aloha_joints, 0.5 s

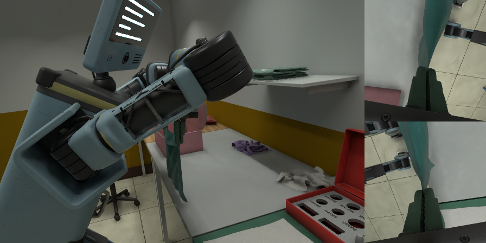R joints 150 30 -95 124 123 -84 2, 333 -80 234, -11 1 -99, 99 -1 -11, 2. L joints 142 40 -87 129 120 -93 0, 334 138 232, -11 1 -99, -99 1 11, 2. Torso joints 357. Base. Camera 156 -771 466, 26 94 -24, 95 -29 -10
[2.485, 0.696, -1.512, 2.244, 2.093, -1.628, -0.003, 0.02, 2.624, 0.516, -1.655, 2.157, 2.155, -1.462, 0.026, 0.02, 0.357, 0.000, 0.000, 0.000]

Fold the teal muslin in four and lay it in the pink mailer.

[2.432, 0.690, -1.575, 2.198, 1.954, -1.595, -0.065, 0.03, 2.562, 0.507, -1.712, 2.109, 2.024, -1.439, -0.019, 0.03, 0.357, 0.000, 0.000, 0.000]
